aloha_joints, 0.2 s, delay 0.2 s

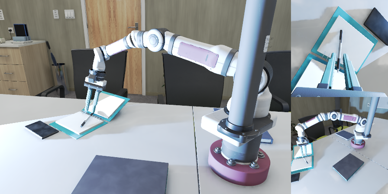R joints -20 70 41 -4 73 36, 543 261 63, 5 28 -96, 67 70 24, 18. Camera -272 532 436, 77 -53 -36, -57 -82 -1
[-0.348, 1.215, 0.717, -0.066, 1.266, 0.627, 0.23]

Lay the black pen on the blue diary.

[-0.352, 1.241, 0.695, -0.062, 1.254, 0.632, 0.23]
